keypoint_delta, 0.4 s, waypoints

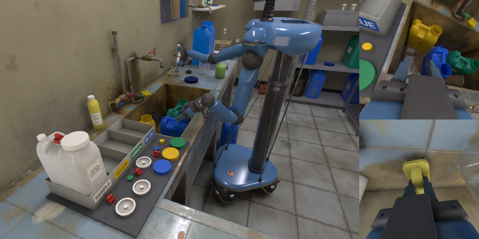R -45 668 1990, -50 87 5, -10 0 -100, 25. L -9 620 1021, -68 65 34, 32 -15 93, 50. Base. Camera 1039, -1 53 85, 100 1 0

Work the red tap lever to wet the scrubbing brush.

R500498499498499476503499525 B500500500
